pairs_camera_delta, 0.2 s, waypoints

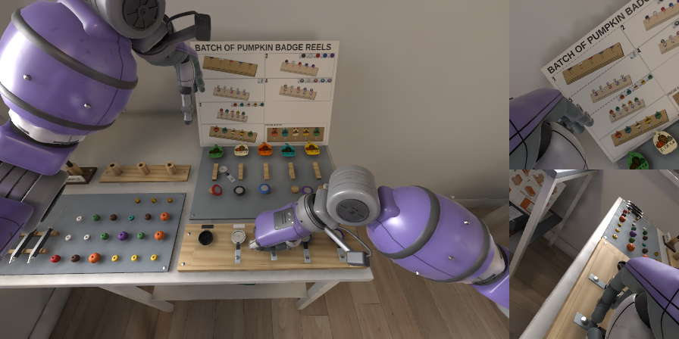R 38 170 450, 0 61 79, -100 1 -1, 1, tips 17 35 106, 19 57 108, 6 44 65, -10 42 58. L -126 -142 432, 0 65 76, 0 76 -65, 96, tips 15 12 123, 21 -106 124, 4 -106 125, -13 -107 122. Base. Head 0 50. Camera 476, 0 -64 -77

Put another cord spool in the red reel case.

R: position x=-1 y=+3 z=-1 rotation rx=+0.2 ry=+0.3 rz=+0.2 grip=-1 thumb thumb_x=+0 thumb_y=+4 thumb_z=-2 index index_x=+1 index_y=-4 index_z=-2 middle middle_x=+0 middle_y=+0 middle_z=+0 ring ring_x=+0 ring_y=-1 ring_z=+1 | L: position x=+0 y=+0 z=+0 | base forward=+0 left=+0 turn_left=+0.0 | head pan=+0.1 tilt=+0.0
